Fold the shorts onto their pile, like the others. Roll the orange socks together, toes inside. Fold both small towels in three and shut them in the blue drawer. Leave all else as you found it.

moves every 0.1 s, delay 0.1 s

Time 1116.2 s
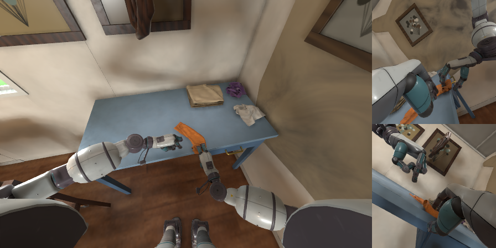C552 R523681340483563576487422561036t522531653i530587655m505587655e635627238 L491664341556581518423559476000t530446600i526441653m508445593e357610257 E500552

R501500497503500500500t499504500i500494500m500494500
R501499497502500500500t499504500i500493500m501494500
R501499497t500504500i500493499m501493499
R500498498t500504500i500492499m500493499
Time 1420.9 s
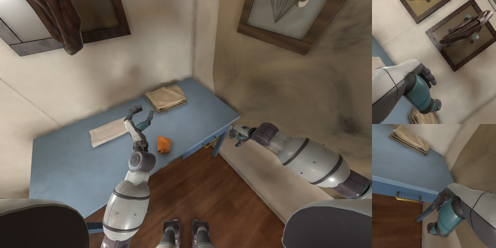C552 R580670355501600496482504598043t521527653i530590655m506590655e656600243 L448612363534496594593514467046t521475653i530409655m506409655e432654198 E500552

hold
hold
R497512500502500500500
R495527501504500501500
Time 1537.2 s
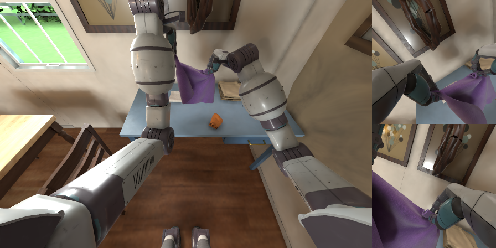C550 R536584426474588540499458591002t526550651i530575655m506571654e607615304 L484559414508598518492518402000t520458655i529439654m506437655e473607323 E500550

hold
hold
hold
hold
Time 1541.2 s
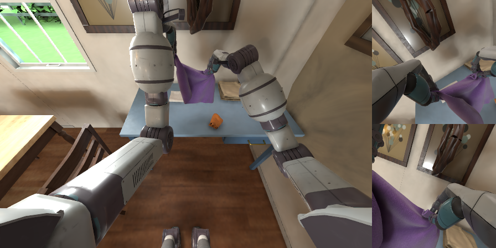C550 R536584426474587541500458591002t526550651i530575655m506571654e607615304 L485558414509598517493517402000t520458655i529439654m506437655e472606323 E500550

hold
R495510501
R491520501
R487527501
R487525501
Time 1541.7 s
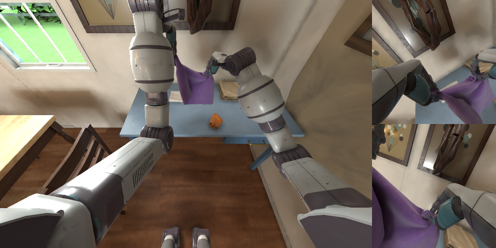C550 R534588426474588541500458591002t526550651i530575655m506571654e606617303 L485558414509598517493517402000t520458655i529439654m506437655e471607324 E500550

R487524501
R488524501i500485495
R493515500t497507497i500489496m500498499
R497505500500500500500t496497500i500496498m500502500
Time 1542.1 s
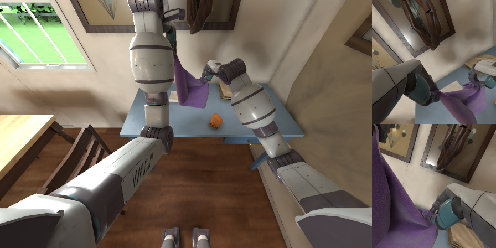C550 R529598426474588541499458591002t526550651i530575655m506571654e602622300 L485558414509598517493517402000t520458655i529439654m506437655e472607323 E500550

R500500500t496491502i500500499m500505501
Rt496491502i500501500m500505501
Rt497492501i500502500
Ri500502500
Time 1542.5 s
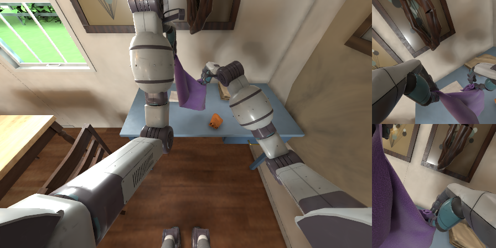C550 R529600426474588541499458591012t522543653i530575654m506575654e602622300 L485558414509598517493517402000t520458655i529439654m506437655e472606323 E500550

Rt500496500i500504500m500504500
Rm500503500
hold
Rm500501500
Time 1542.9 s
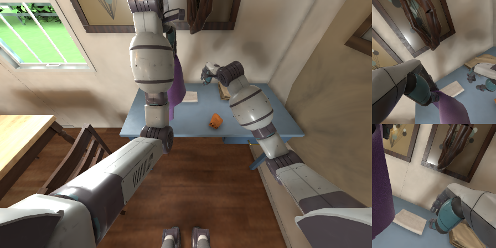C550 R529600426474588541499458591020t521538653i530578655m506578654e602622300 L485558414509598517493517402000t520458655i529439654m506437655e472606323 E500550

Rt500497500i500503500m500504500
hold
hold
hold
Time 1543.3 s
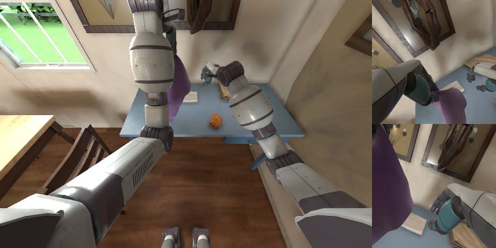C550 R529600426474588541499458591026t521535653i530581655m506582654e602622300 L485558414509598517493517402000t520458655i529439654m506437655e472606323 E500550

hold
Rt500499500i500501500
Rt500497500i500503500m500503500
hold
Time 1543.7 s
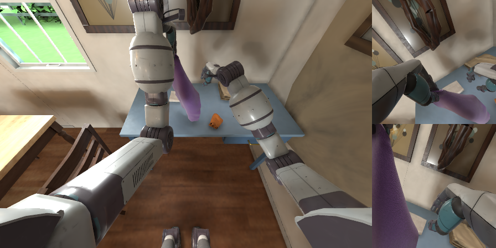C550 R529600426474588541499458591028t521534653i530582655m506583655e602622300 L485558414509598517493517402000t520458655i529439654m506437655e472606323 E500550

Rm500502500
R501500500e505498500
R505498498501499502500t500497500i500503500m500503500
R512495495502498504500t500499500i500501500m500501500
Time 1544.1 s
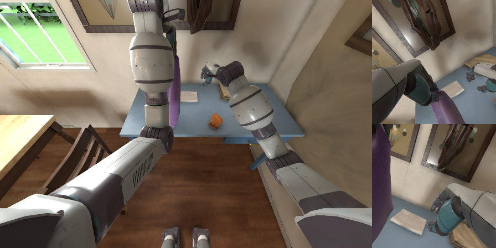C550 R529600426474588541499458591033t521531653i530585655m506585655e602622300 L485558414509598517493517402000t520458655i529439654m506437655e472606323 E500550

R519492492503496507500t500496500i500504500m500504500
R523490490504496510500t500496500i500504500m500503500
R520494489503497511500
R514500489502500511500
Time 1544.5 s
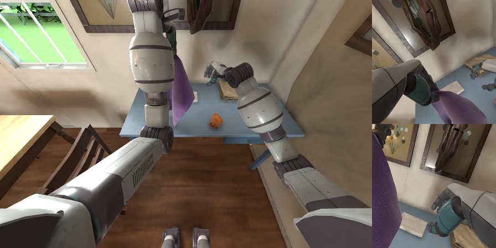C550 R535596424465583543499454589040t521528653i530589655m506589655e609622294 L485558414510598517493517402000t520458655i529439654m506437655e472606323 E500550

R509503489501501512500
R507504488500502513500
R507504487500502514500
R508505486501503515500
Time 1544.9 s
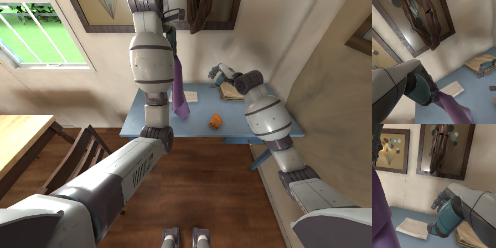C550 R539596419452576544508453588044t521526653i530590655m506590655e612627285 L485558414510598517493517402000t520458655i529439654m506437655e472606323 E500550

R507506485501503516500
R506507484500502517500
R504506484500502518500
R503508484501503518500
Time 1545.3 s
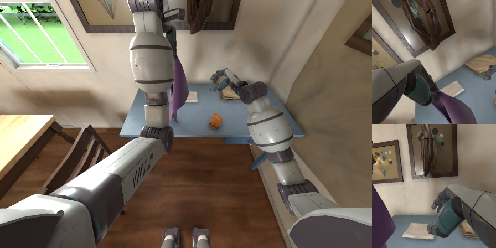C550 R541598413438563547521456587044t521526653i530590655m506590655e609635274 L485558414510598517493517402000t520458655i529439654m506437655e471606323 E500550

R501509484501503518500
R499508484501503518500
R498507485501503518500
R496509485500503518500
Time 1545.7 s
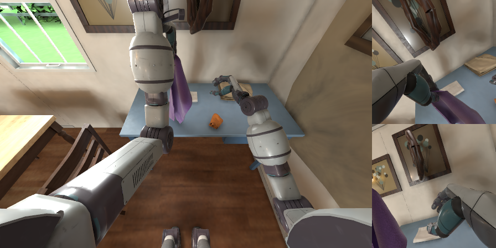C550 R541600407426546550534462586044t521526653i530590655m506590655e603643262 L485558414510598517493517402000t520458655i529439654m506437655e472606323 E500550

R494510485500503518500
R493509486501503517500
R492509487501502516500
R492508488501502516500
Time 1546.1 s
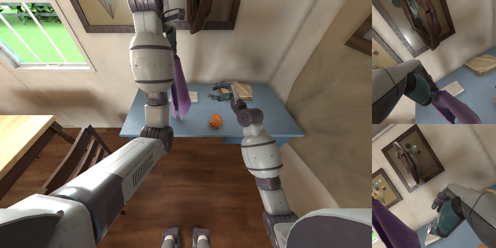C550 R539603401419526553546471584044t521526653i530590655m506590655e591651250 L485558414510598517493517402000t520458655i529439654m506437655e472606323 E500550

R491509488501502515500
R490509489500502514500
R490508490500502513500e480507482
R491506492500502511500e490503485
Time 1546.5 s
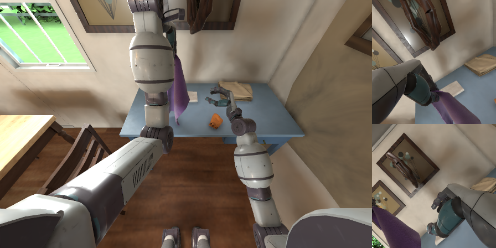C550 R536605397417511555552479583044t521526653i530590655m506590655e580656241 L485558414510598517493517402000t520458655i529439654m506437655e472606323 E500550

R494504495e497501491
hold
R500501500500500501500
hold
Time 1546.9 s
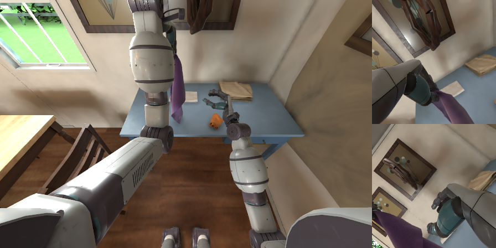C550 R533606394418501557556486582044t521526653i530590655m506590655e577657238 L485558414509598517493518402000t520458655i529439654m506437655e472606324 E500550

hold
hold
hold
hold
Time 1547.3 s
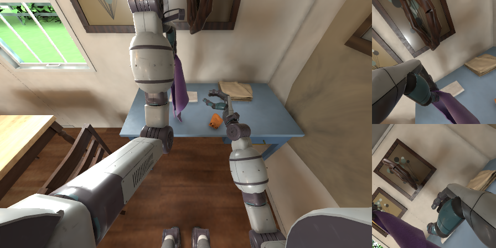C550 R533607394418500557556487582044t521526653i530590655m506590655e577657237 L485558414509598517493517402000t520458655i529439654m506437655e472606323 E500550

hold
hold
hold
hold
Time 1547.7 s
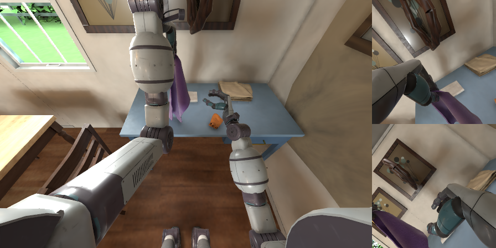C550 R533607394418500557556487582044t521526653i530590655m506590655e577657238 L485558414509598517493517402000t520458655i529439654m506437655e471606323 E500550

hold
hold
hold
hold
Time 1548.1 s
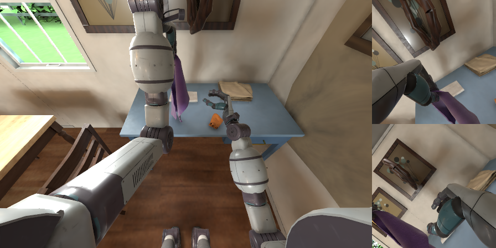C550 R533607394418500557556487582044t521526653i530590655m506590655e577657238 L485558414509598517493517402000t520458655i529439654m506437655e472606323 E500550

hold
hold
hold
hold
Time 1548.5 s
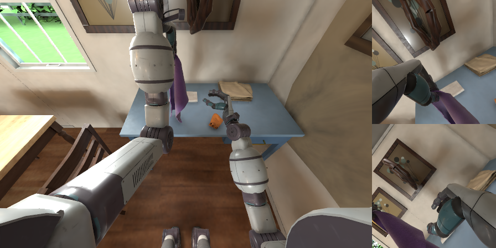C550 R533607394418500557556487582044t521526653i530590655m506590655e577657238 L485558414509598517493517402000t520458655i529439654m506437655e472606323 E500550

hold
hold
hold
hold
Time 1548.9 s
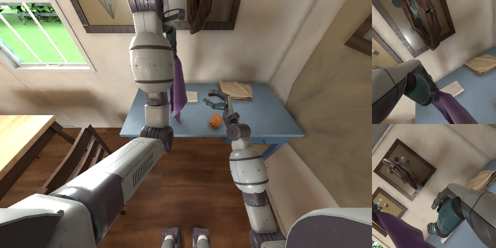C550 R533607394418500557556487582044t521526653i530590655m506590655e577657238 L485558414509598517493517402000t520458655i529439654m506437655e472606323 E500550

hold
hold
hold
hold
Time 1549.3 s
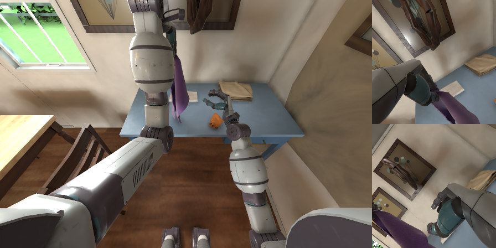C550 R533607394418500557556487582044t521526653i530590655m506590655e577657238 L485558414509598517493517402000t520458655i529439654m506437655e472606323 E500550

hold
hold
hold
hold
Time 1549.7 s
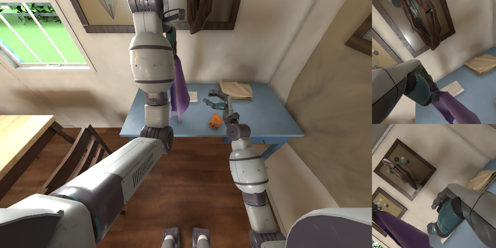C550 R533607394418500557556487582044t521526653i530590655m506590655e577657238 L485558414509598517493517402000t520458655i529439654m506437655e472606323 E500550

hold
hold
hold
hold
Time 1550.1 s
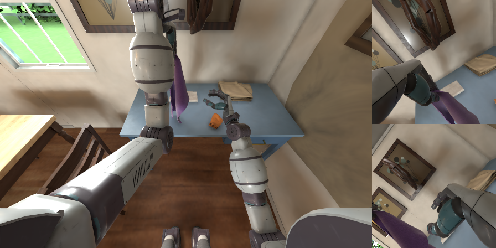C550 R533607394418500557556487582044t521526653i530590655m506590655e577657238 L485558414509598517493517402000t520458655i529439654m506437655e472606323 E500550

hold
hold
hold
hold
